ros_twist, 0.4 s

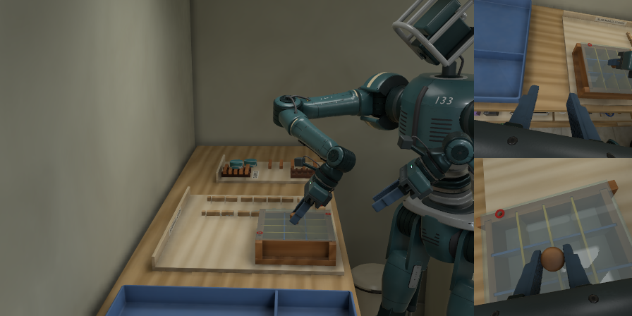R 475 -132 100, 44 -38 -81, -65 -76 0, 29. L 489 185 240, 50 -57 -65, -75 -66 0, 40. Base. Camera 1451 1065 702, -53 -80 -27, -83 55 -2

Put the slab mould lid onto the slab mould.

right_twist: {linear: {x: 0.001, y: -0.001, z: -0.005}, angular: {x: 0.00, y: 0.00, z: 0.00}}
right_gripper: {position: 0.043}
left_twist: {linear: {x: 0.000, y: 0.000, z: 0.000}, angular: {x: 0.00, y: 0.00, z: 0.00}}
left_gripper: {position: 0.040}
cmd_vel: {linear: {x: 0.000, y: 0.000}, angular: {z: 0.000}}
